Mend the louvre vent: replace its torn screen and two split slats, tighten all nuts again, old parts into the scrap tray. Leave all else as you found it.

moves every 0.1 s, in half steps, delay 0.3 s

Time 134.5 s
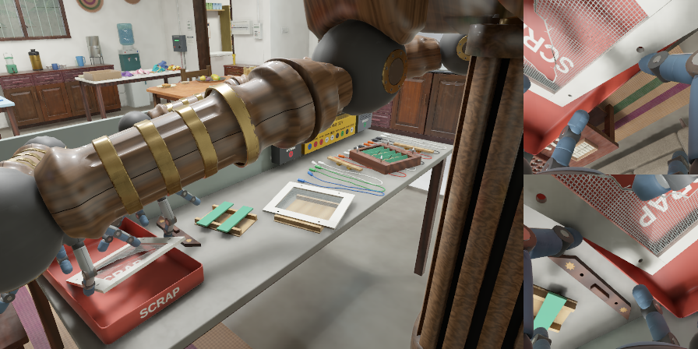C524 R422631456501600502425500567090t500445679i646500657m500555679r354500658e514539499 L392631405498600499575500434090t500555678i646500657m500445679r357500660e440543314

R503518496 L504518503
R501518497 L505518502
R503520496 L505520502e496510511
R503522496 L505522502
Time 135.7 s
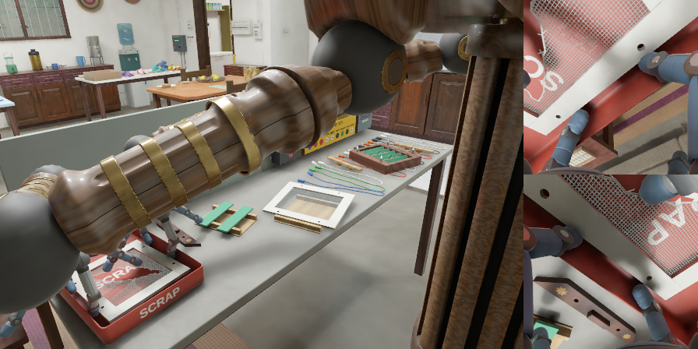C524 R422645455501600501426500567090t500445679i646500657m500555679r354500658e514547494 L391646405499600498576500435090t500555680i646500657m500445679r357500660e440551317

R505496502 L502498499m500497500
Lm500499500
R504498503t500499501 L501496497m500501500
Rt500501500 Lt500499500
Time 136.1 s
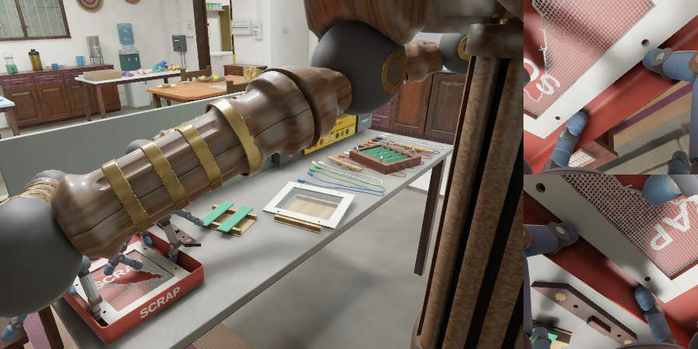C524 R422647455501600501426500567102t500439679i646500657m500560679r354500658e515548494 L391647405499600498576500435101t500561679i646500657m500440679r357500660e441552317

Rt500503500m499499500 L502498499t500498500
hold
Rt500502500m499498500
hold
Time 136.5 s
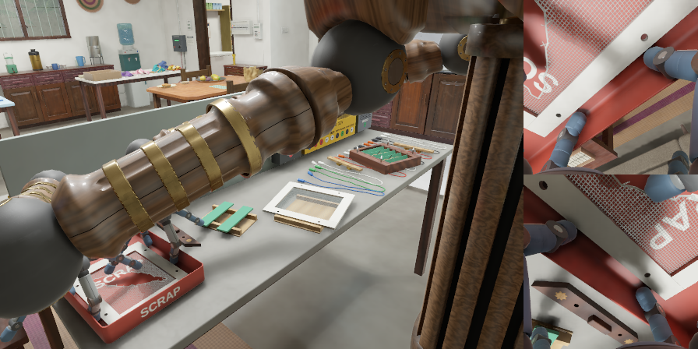C524 R422647455501600501426500568104t500438679i646500657m500562679r354500658e515548495 L390647405499600498576500435102t500561679i646500657m500440679r357500660e441552317

R504498500
R504496500 L502496499
R504492498m499499501 L503490501
R501484497 L505482502
R501474497m499499500 L506474504
R501462497 L505464502e492480502
R502444499m501500500 L505442502e490468498
